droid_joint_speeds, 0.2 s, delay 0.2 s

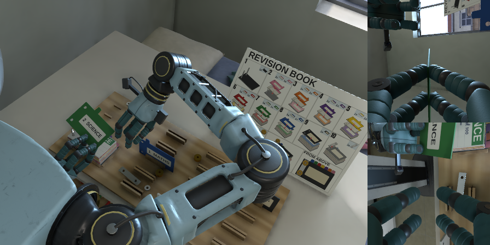R joints 91 38 -90 103 122 -87 74, 361 -58 197, -44 26 -86, 87 -10 -48, 17, tips 19 -17 131, 19 16 131, -19 16 131, -19 -17 131. L joints 31 37 -112 114 -98 -93 102, 324 46 135, 87 -28 41, 43 1 -90, 0, tips 18 5 130, 19 -6 130, -19 -5 130, -19 6 130. Torso joints 671. Base. Camera -67 -373 897, 60 24 -77, 47 -88 9

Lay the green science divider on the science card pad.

[0.16, 0.74, -0.24, 0.84, -0.65, 0.05, -0.01, 0.85, 0.000, 0.000, 0.000, 0.000, 0.000, 0.000, 0.000, 0.000, 0.000, 0.000, 0.000, 0.000, -0.07, -0.04, 0.18, 0.27, 0.69, -0.10, -0.16, 0.99, 0.000, 0.000, 0.000, 0.000, 0.000, 0.000, 0.000, 0.000, 0.000, 0.000, 0.000, 0.000, 0.002, 0.000, 0.000, 0.00]
